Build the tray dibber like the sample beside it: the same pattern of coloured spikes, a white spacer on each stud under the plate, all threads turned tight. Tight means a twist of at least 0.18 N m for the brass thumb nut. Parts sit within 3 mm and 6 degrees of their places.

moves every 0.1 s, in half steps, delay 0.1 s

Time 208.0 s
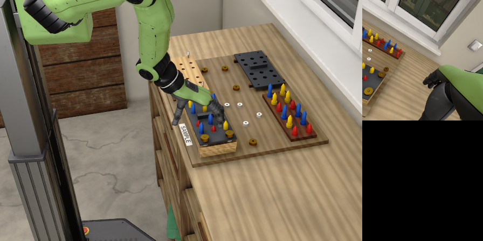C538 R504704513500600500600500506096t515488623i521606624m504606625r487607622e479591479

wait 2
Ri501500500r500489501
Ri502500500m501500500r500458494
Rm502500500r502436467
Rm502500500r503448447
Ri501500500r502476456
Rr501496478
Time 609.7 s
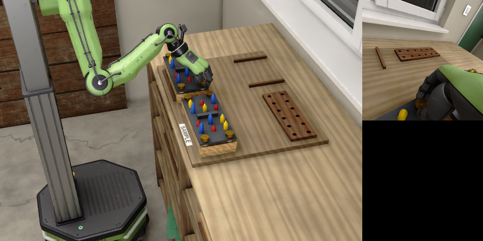C538 R512745626515597519578500437016t510531623i524561625m507563625r489543556e424724597

hold
Rt509515495i498493497m499492497
Rt499500500i500499500m501500500
Rt499499500i500501500m501502500
Rt500498500i500503500m501503500
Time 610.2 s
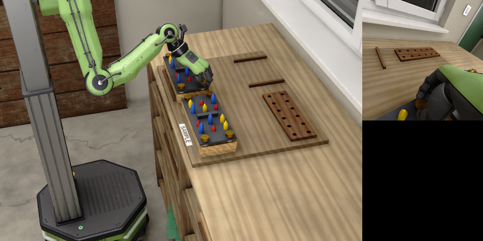C538 R512745626516597519578500437019t509529623i524562625m507563625r489543556e424724597

Rt501497500i500504500m500504500
Rt503493500i500508500m500508500r500499502
Rt505492501r501498506
Rt504495501i500505500m499504500r501497507
Rt503499501r501498506
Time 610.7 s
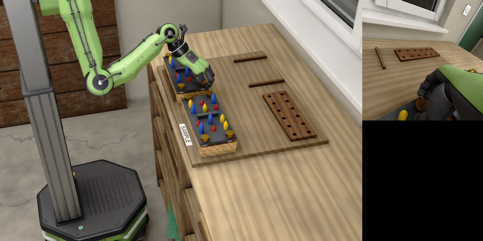C538 R512745626516597519578500437035t513521624i524570625m507572625r490541561e424724597

Rr500499504
Ri499501500r500500503
hold
hold
R501500502494492506500
R501500504485482511500
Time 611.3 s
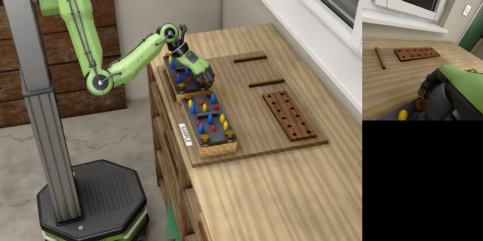C538 R512745626515597518578500437035t514522624i523572625m506572625r490540566e425724598

R504498505481476512500
R502500506481474512500
R501500504483472512500
R501500504482472510500
R501498504483472507500
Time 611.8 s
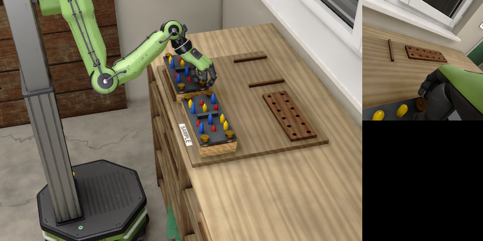C538 R512745626501600502591500459035t514522624i523572625m506572625r490540566e429725602

R501500504483472505500
R501500504483472505500
R499500504483472505500
R499500504484472503500
R499500504484470501500
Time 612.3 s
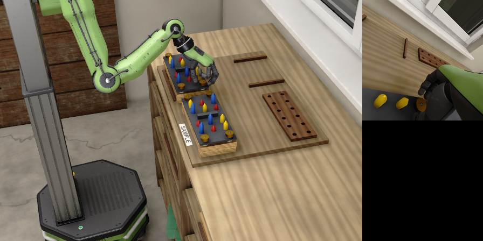C538 R512745627498599486599500485035t514522624i523572625m506572625r490540566e429725603

R499500502484470501500
R497500503485472500500
R499500502492484500500
R501500502496494501500
hold
